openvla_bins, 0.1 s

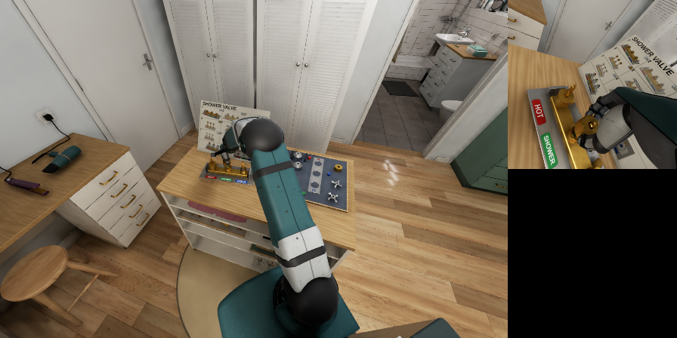R -143 -41 993, -2 71 70, -33 -66 67, 33, tips 15 22 124, 24 69 126, 6 71 125. Base. Head -21 46. Camera 774, -1 -70 -71

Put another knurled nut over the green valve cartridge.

128 132 133 128 128 128 48 128 128 128 128 128 128 128 128 128 128 128 128 128 128
